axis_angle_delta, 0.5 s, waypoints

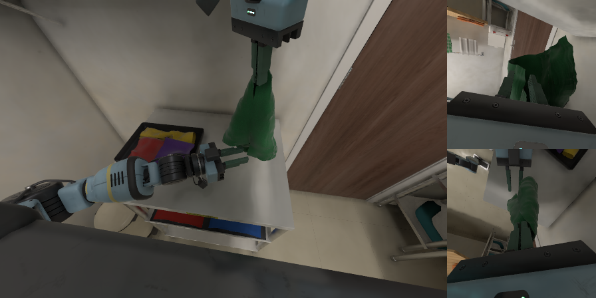R 494 -17 381, 12 -12 -99, 76 65 1, 2. L 467 -4 153, 43 -90 -4, 90 43 1, 31. Base. Head 8 50. Camera 177 11 518, 64 9 -76, 15 -99 0

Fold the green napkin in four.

right position: 0.0 0.0 0.0; gripper: 0.0
left position: 1.2 -2.7 0.0; rotation: -0.87 -0.49 -0.04 0.1
base: 0.0 0.0 0.0
